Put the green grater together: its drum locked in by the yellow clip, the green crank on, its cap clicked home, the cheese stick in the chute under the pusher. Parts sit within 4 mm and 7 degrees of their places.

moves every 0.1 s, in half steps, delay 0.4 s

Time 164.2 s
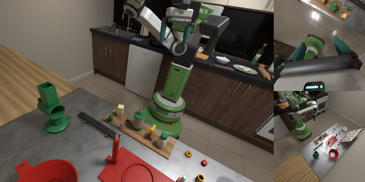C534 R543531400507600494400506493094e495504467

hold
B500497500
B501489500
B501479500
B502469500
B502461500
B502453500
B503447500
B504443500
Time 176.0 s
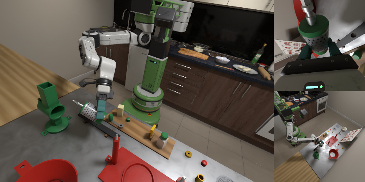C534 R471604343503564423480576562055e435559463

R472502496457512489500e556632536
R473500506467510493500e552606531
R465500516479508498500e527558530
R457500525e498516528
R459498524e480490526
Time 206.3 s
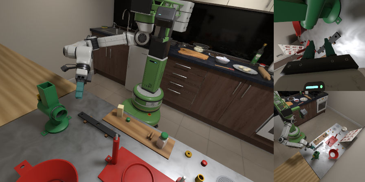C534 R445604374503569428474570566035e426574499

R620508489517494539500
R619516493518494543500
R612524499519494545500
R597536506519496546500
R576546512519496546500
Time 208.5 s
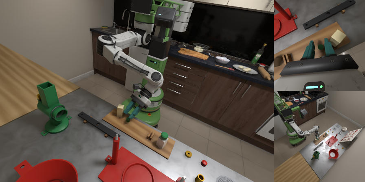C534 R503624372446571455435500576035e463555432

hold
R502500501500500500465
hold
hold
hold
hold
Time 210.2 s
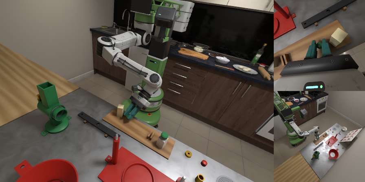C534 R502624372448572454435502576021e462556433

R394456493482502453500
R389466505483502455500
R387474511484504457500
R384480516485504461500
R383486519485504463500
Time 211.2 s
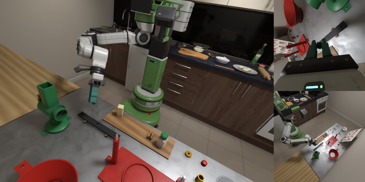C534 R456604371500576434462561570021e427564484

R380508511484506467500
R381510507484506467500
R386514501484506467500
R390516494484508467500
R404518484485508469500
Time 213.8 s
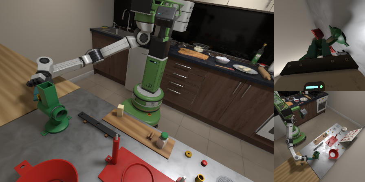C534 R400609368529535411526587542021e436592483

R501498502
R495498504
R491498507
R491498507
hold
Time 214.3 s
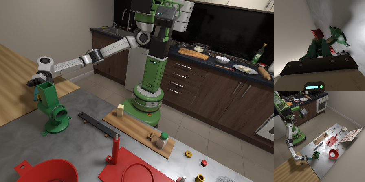C534 R400609367528535411526587542021e436592484

hold
R497498503500500500511
hold
hold
hold
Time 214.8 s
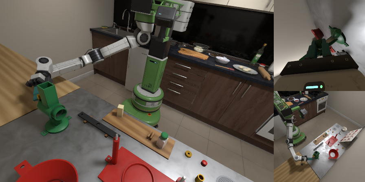C534 R399609368530535411526587543021e436591483

hold
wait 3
R491496513
R480494524500500500505
R475492530501498502500
R483492528500496506512
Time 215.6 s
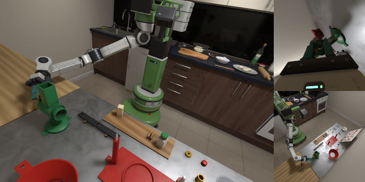C534 R399609368530535411526587543032e436591483

R497490526501494512500
R515486523504490520500
R547480518504484530500
R575478516505480538500
R599478511504476545500
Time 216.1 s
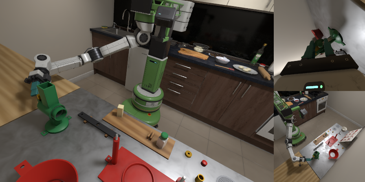C534 R395608374530535412524587543032e435590485

R610478508505474546500
R616482506505474546500
R618484506505474546500
R620486503505474548500
R621490503505474548500e483460499
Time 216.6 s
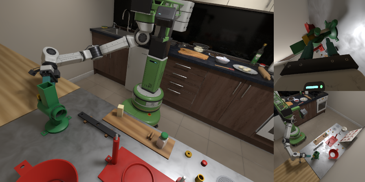C534 R409603378530548418492588548044e432589497

R620492503503476547500
R620494503503476547500
R620496503505474546500
R618502506505474546500
R616504506503476547500
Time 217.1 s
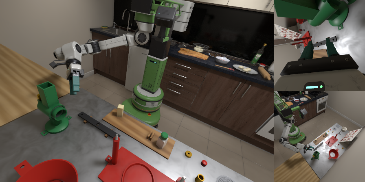C534 R440600379523564427446571545044e428581502

R614508507503478547500
R607516505503478547500
R595524504504480545500
R570526505502484535500
R545526504501488525500
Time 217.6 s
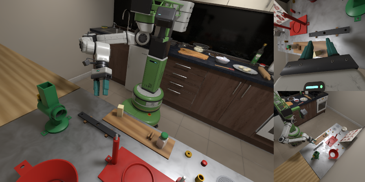C534 R470600379509574433413539531044e425565490

R521524502501492516500
R511520501501496512500
hold
R502504499
R500500500
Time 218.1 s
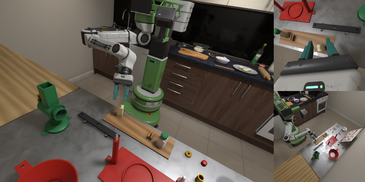C534 R491605380493576435402505516044e431556470

hold
hold
hold
R498508501
R499518502
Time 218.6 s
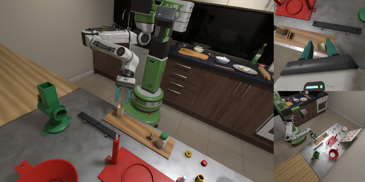C534 R493608380490576435401500515044e432556467

R497532503
R497538503500502500500
R498534501
R500524500
R500512500
hold
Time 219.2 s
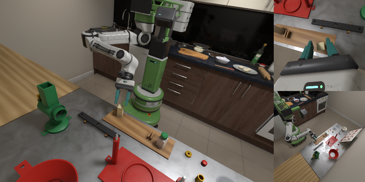C534 R492613380490576435401500515044e432558468

hold
R501500502500500500460
R501500502500500500460
R500500500500500500460
hold
R502498499
R502498501500500500461
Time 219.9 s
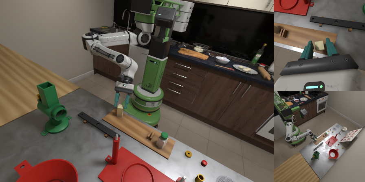C534 R492617380490576435401500516044e433562468

hold
hold
hold
hold
hold
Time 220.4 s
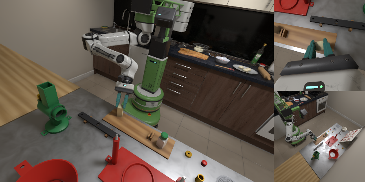C534 R492617380490576435401500516028e433562468

hold
R500484500
R498470501
R496462499500502500500
R491458496500506500500
R473444491500510500500
R453428482500512500500e491450511
R433420475502514499500
R421418471502514499500
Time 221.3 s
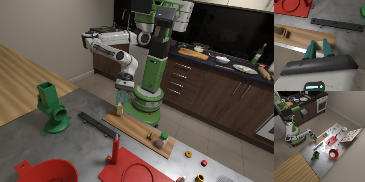C534 R492613380490576435401500516027e432559468

R414420468500512500500
R412422467498510501500
R410424468498510501500
R407426466500510500500
R407426466500512500500
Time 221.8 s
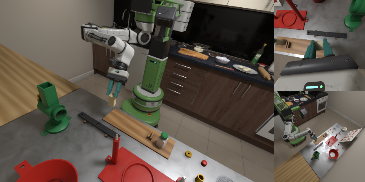C534 R479595376483576438404500527027e430548471

R407428466499512502500
R407428466499510502500
R405428467498510501500
R405428467498510501500
R406434469498512501500
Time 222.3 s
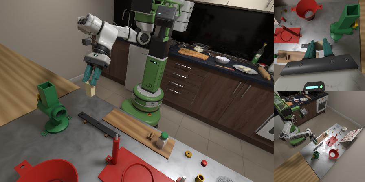C534 R455575367477577440407500536027e429539475

R415448472498512501500
R429468479498512501500
R452494486499510502500
R475516493499508502500
R489530497
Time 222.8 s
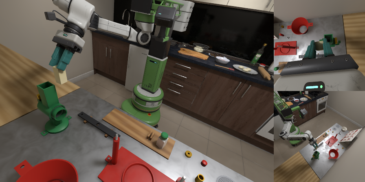C534 R430557359471576442410500544027e432532472

R498532499500502500500
R501520502
hold
hold
hold
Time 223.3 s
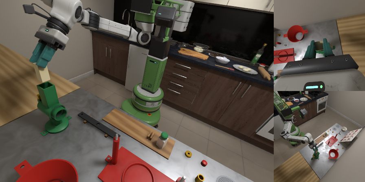C534 R418557356466575443414500551027e433532469

R500510500
R499520498502500499500
R499530498
R502536499
R501544502
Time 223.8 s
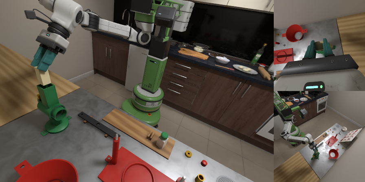C534 R418559356466575444414500552027e433533469

R501546502
R500542500
R500532500
R501518502
hold
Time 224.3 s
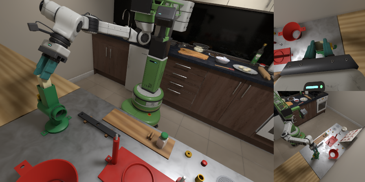C534 R418569356466576444414500552027e432537470

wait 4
R500498500
hold
hold
R500498500500500500514
hold
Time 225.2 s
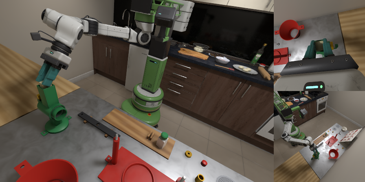C534 R418575356466576444414500552027e431541470

hold
hold
hold
hold
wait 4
R500484500
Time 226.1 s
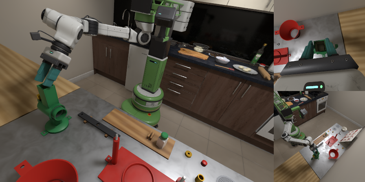C534 R418575356466576444414500552041e431541470

R502470499500500500508
R508466500500496500500
R518472499500492500500
R545478496498484501500
R574486489498476499500
R602502486498470499500
R618514483498468499500
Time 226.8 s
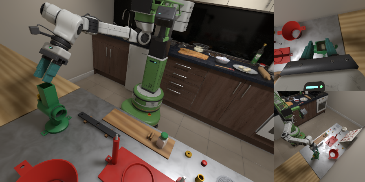C534 R420569355468576443413500549049e432538470

R622522484498466501500
R622526484500466500500
R622528484499468498500
R623530486498468499500
R621532486498468499500
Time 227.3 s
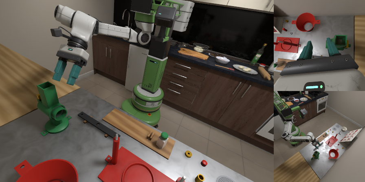C534 R443569352482575436404501528049e432539468

R621532486498468499500
R621534486498468499500e527534457
R621534486498470499500e529532456
R621534486498470499500e535530455
R620532489498468501500e537530456
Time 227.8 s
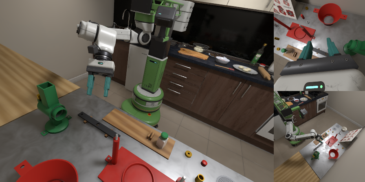C534 R474577347502574433400501499049e436545460

R618536489498468501500
R620538489498468499500
R618542489498468499500
R616542490498470501500
R614546490498470501500
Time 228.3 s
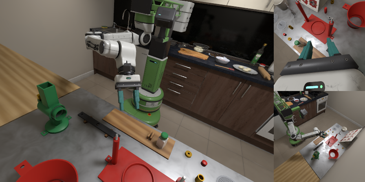C534 R506586343521573435404501471049e444553449

R606550491498468499500
R579548494498474499500
R555542497498480499500
R531534499498486501500
R515526500498490501500
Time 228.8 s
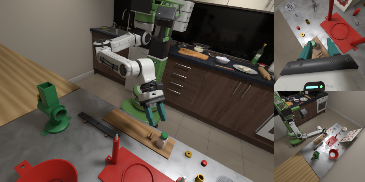C534 R536598339538572442416501446049e458562437

R504512501
hold
hold
R500498500
hold
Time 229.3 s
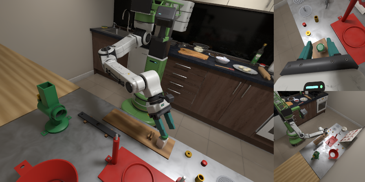C534 R547607339547571447425500434049e466570432

R500506500
R499522502500498500500
R499540502
R499554502
R499556502
R498548501
R500530500
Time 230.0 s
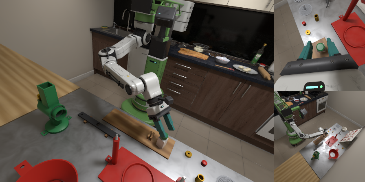C534 R547610339547571448426500433049e466571433

R502514499
hold
hold
R501498502500500500460
R499498502500500500460
